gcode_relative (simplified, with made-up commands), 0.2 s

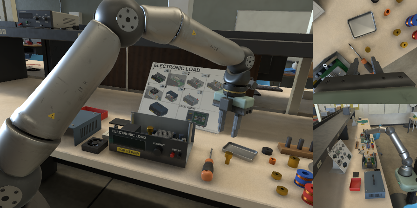R 458 -410 120, 0 0 -100, -57 -82 0, 38. Base. Camera -194 -362 388, 91 28 -30, 31 -95 6

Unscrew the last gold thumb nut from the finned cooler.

G91 G1 X-0.2 Y35.8 Z5.0 A-0.1 B0.1 C-19.5 S38.3
